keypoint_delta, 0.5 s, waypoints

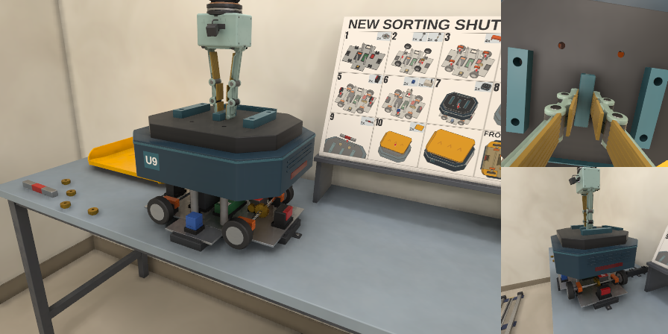R -66 180 947, 0 100 0, -89 0 46, 23. Base. Camera 510, 1 34 94, 100 -3 0

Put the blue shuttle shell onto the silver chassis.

R500595499489499506511499494 B500500500
